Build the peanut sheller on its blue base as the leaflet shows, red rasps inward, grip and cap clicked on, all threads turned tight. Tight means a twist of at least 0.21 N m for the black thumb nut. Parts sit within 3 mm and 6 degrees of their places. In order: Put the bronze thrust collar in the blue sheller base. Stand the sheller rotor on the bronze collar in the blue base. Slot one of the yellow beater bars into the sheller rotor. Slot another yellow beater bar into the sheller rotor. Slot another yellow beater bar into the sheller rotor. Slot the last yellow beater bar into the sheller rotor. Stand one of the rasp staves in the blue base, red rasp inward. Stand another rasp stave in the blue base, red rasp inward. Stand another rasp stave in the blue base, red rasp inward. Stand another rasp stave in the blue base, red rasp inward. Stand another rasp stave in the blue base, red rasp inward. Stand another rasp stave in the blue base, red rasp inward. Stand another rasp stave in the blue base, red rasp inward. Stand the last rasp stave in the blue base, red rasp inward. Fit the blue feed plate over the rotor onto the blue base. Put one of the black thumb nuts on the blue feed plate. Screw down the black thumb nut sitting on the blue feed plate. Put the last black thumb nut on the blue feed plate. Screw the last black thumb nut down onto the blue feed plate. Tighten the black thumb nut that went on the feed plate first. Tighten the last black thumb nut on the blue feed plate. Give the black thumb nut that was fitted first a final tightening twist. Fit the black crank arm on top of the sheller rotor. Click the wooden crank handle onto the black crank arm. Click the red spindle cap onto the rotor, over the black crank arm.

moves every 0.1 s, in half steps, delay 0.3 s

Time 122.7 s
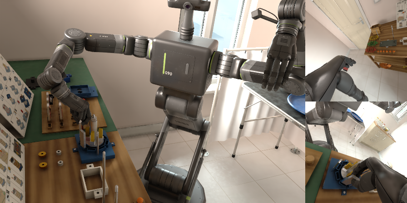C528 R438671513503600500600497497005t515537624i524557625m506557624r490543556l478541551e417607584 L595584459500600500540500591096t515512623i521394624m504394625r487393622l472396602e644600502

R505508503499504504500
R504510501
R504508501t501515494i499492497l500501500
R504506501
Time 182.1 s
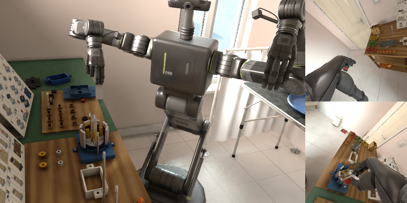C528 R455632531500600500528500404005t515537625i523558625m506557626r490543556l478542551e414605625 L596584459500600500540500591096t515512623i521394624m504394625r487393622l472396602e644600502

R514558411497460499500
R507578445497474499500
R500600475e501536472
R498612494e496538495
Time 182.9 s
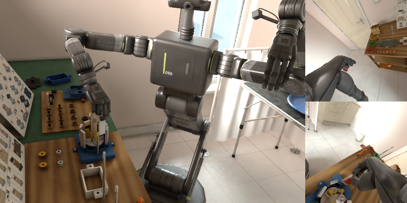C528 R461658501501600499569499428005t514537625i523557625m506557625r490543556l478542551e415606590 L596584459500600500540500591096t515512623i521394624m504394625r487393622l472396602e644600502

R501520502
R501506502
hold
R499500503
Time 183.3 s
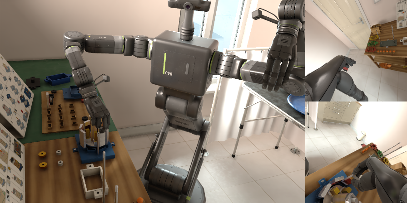C528 R461671501501600499569499427005t514537625i523557625m506557625r490543556l478542551e415611589 L596584459500600500540500591096t515512623i521394624m504394625r487393622l472396602e644600502

R499500503
hold
hold
hold
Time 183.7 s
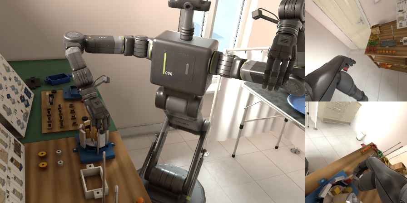C528 R461672501501600499569499427005t514537625i523557625m506557625r490543556l478542551e415612589 L596584459500600500540500591096t515512623i521394624m504394625r487393622l472396602e644600502

hold
hold
R499496504
R500496506
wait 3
R501502502501496502500
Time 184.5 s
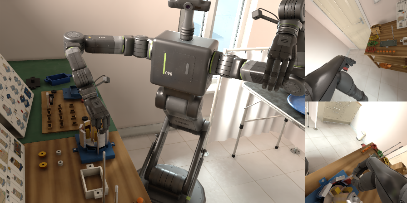C528 R461672502501600499569499427005t514537625i523557625m506557625r490543556l478542551e415612590 L596584459500600500540500591096t515512623i521394624m504394625r487393622l472396602e644600502

R501504502501492502500
R501506502
R501504502
R501504502
R500504500
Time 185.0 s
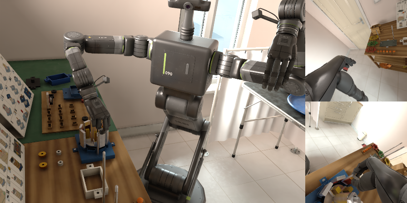C528 R461672502500600500571499429005t514537625i523557625m506557625r490543556l478542551e415612589 L596584459500600500540500591096t515512623i521394624m504394625r487393622l472396602e644600502

R500504500
R500504500
R499508503
R499510503
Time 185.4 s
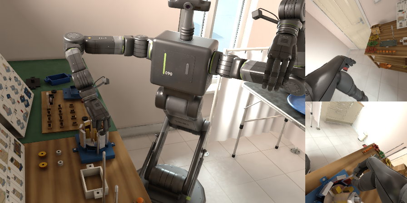C528 R461674502500600500571499430005t514537625i523557625m506557625r490543556l478542551e415613589 L596584459500600500540500591096t515512623i521394624m504394625r487393622l472396602e644600502

R499508504
hold
hold
hold
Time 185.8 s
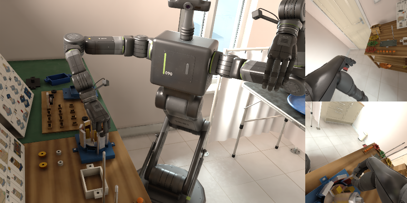C528 R461676502500600500571499430005t514537625i523557625m506557625r490543556l478542551e415614588 L596584459500600500540500591096t515512623i521394624m504394625r487393622l472396602e644600502

R501502502
R501506502t500513495i499494497m500494497
Rt500504499i500498499m500498499
R499502503t500499500i500501500m500501500
Rt500499500i500501500
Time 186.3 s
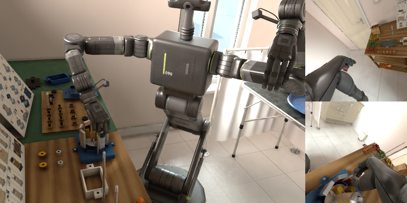C528 R461676502500600499571499430005t514537625i523557625m506557625r490543556l478542551e415614589 L596584459500600500540500591096t515512623i521394624m504394625r487393622l472396602e644600502

Rt500498500i500502500m500502500
Rt500498500i500503500m500502500
Rt500495499i500505500m500504499r500499502l500499501
Rt501496499i500503500
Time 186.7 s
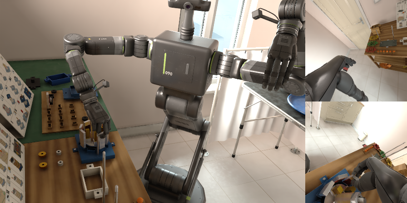C528 R461677502500600499571499430009t514535625i523559625m506558626r490543556l478542551e415615589 L596584459500600500540500591096t515512623i521394624m504394625r487393622l472396602e644600502

Rt501498500m500502500r500498508l501498505
Rl500499503
Ri501499500r500499507l501498506
Rr499500507
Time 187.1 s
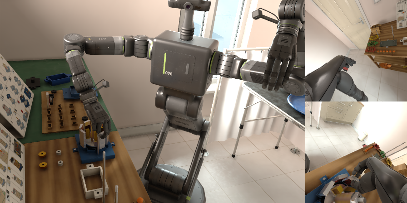C528 R461677502500600499571499430016t514531624i523563625m506562625r490542557l478541552e415615589 L596584459500600500540500591096t515512623i521394624m504394625r487393622l472396602e644600502

Rr499500508l501499504
hold
R501498502r500501505
R501474502r500500503
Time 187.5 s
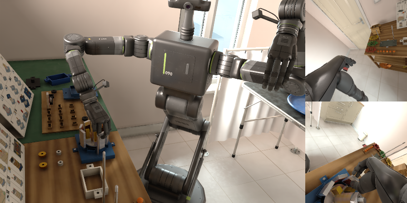C528 R461677502500600499571499430016t515531625i524562625m506562626r490540565l479539557e415615589 L596584459500600500540500591096t515512623i521394624m504394625r487393622l472396602e644600502

R501442502r500501501
R499410503r500501498e501460504
R494398508500504500500t500498500i500503501m500502500r500501496
R475406527500518500500t500497500m500503500
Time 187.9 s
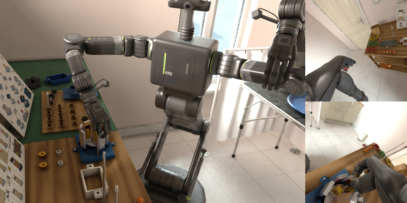C528 R461675502500600499571499430016t515531625i524562625m506562626r490540572l479539559e415614589 L596584459500600500540500591096t515512623i521394624m504394625r487393622l472396602e644600502

R453426550500532500500i500503500
R429452572500548500500r500500498
R414470588500560500500
R406484597502568499500r500499498
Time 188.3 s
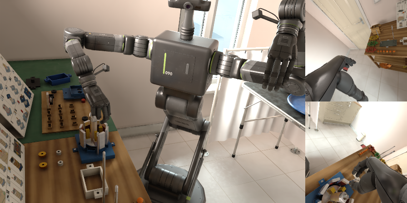C528 R459657504500600499568499426019t515530625i524564626m506564626r490541569l479539559e414607593 L596584459500600500540500591096t515512623i521394624m504394625r487393622l472396602e644600502

R406492597502568499500
R406500597500568500500
R407508595501566502500
R406512595503566501500
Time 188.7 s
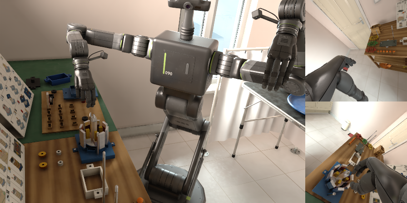C528 R443650520500600499534499406022t515528625i524565625m506565626r490541567l479539559e412608617 L595584459500600500540500591096t515512623i521394624m504394625r487393622l472396602e644600502

R407516593502566499500
R407518593502568499500e541538583
R407522593502566499500e541538571
R407526593503566501500e539536559
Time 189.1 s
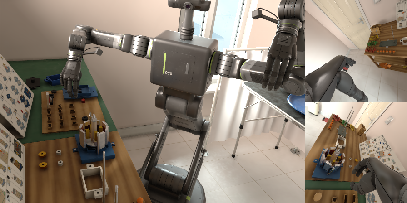C528 R424651540500600499488499401022t515528625i524565625m506565626r490540566l479539559e417615641 L596584459500600500540500591096t515512623i521394624m504394625r487393622l472396602e644600502

R408528590503566501500
R408534590503566501500
R410538590502564499500
R414542584500560500500e527514529
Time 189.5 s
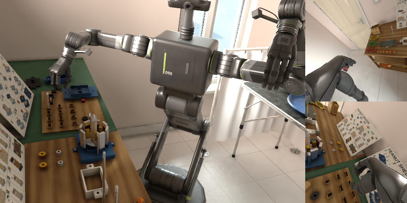C528 R405655559500600499444499417022t515528625i524565625m506565626r490540566l479539559e426623657 L595584459500600500540500591096t515512623i521394624m504394625r487393622l472396602e644599502

R424548574501554502500
R447548550503538501500
R470544529503520501500
R486528509501508502500
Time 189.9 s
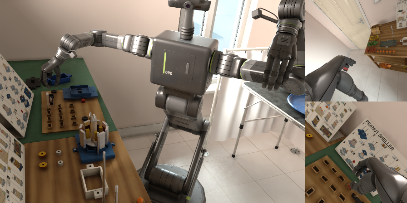C528 R387663577501600499413500450022t515528625i524565625m506565626r490540566l479539559e432626665 L596584459500600500540500591096t515512623i521394624m504394625r487393622l472396602e644599502

R496516501
R501506497
R502504499
hold
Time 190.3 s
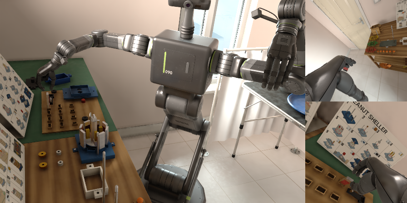C528 R380672585500600499405500468022t515528625i524565625m506565626r490540566l479539559e434626666 L595584459500600500540500591096t515512623i521394624m504394625r487393622l472396602e645599502

hold
hold
hold
hold
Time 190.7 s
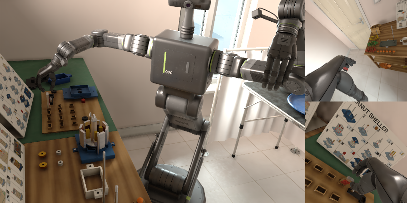C528 R380673585500600500405500468022t515528625i524565625m506565626r490540566l479539559e434626667 L595584459500600500540500591096t515512623i521394624m504394625r487393622l472396602e645599502

R500498494
hold
R501500496
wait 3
R500516500502500499500
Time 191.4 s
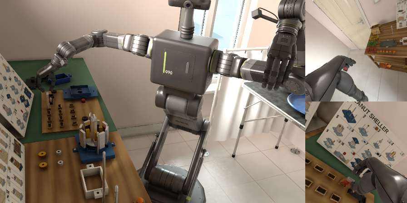C528 R380673585500600500405500468022t515528625i524565625m506565626r490540566l479539559e433626666 L595584459500600500540500591096t515512623i521394624m504394625r487393622l472396602e645599502

R500532500
R499536498
R499526498e500506500
hold
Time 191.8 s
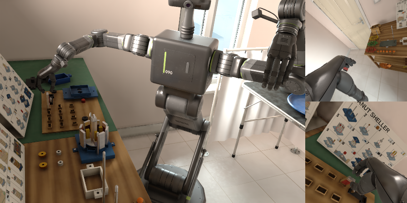C528 R380675585500600500405500468022t515528625i524565625m506565626r490540566l479539559e433626666 L596584459500600500540500591096t515512623i521394624m504394625r487393622l472396602e645599502

R500504500
hold
Rt500504500i500498500m500496500
Rt500506500i500495500m500494500
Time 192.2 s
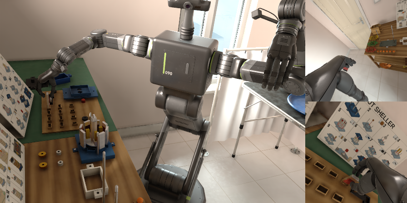C528 R380680585500600500405500467022t515528625i524565625m506565626r490540566l479539559e433626666 L595584459500600500540500592096t515512623i521394624m504394625r487393622l472396602e644600502

Rt500506500
Rt500506500i500495500m500494500
Rt500506500i500495500m500494500
Rt500506500i500495500m500494500
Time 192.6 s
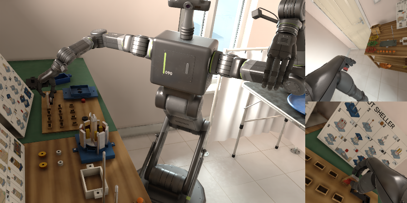C528 R380680585500600500405500468015t515532625i524562625m506561626r490540566l479539559e433626666 L595584459500600500540500591096t515512623i521394624m504394625r487393622l472396602e644600502

Rt500501499i500495500m500499499
Rt500506498i499498499m500496498
Rt501513496i499496499m500494497r500500498l500500499
Rt502520493i498494497m499491496r500500497l500500497
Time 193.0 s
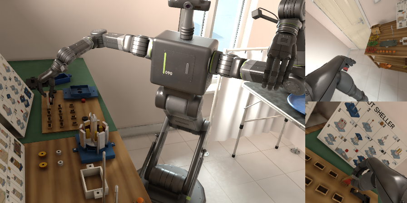C528 R380680585500600500405500468007t515535626i524558626m506557627r490540566l479539559e433626666 L596584459500600500540500591096t515512623i521394624m504394625r487393622l472396602e644600502

Rt502521492i498492497m499490495l501500497
Rt502520493m499489495r500500497
Rt502519493r500500497l501501497
hold
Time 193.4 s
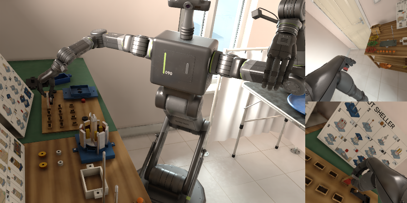C528 R380680585500600500405500468005t515537625i524557626m506557626r490540564l479539557e433626666 L595584459500600500540500591096t515512623i521394624m504394625r487393622l472396602e644600502

Rr500500497
Rr500501497l500500498
R500496500
R500490500
R501486497r500501498l500501498
